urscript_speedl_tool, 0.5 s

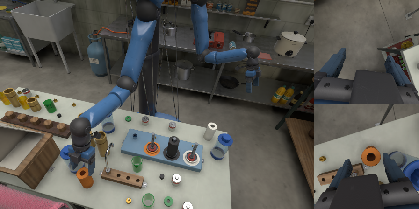R -280 768 355, -9 95 -29, -94 1 33, 74. L 650 692 885, 29 91 -30, -72 0 -70, 94. Base. Camera 925, 4 70 71, 100 -6 0

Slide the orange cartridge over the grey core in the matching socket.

speedl(in_tool([0.008, 0.021, 0.025, -0.02, -0.02, 0.06]), a=5) # right
rq_move(55) # right
speedl(in_tool([0.000, 0.000, 0.000, 0.00, 0.00, 0.00]), a=5) # left
rq_move(0) # left
set_base([0.000, 0.000, 0.000])
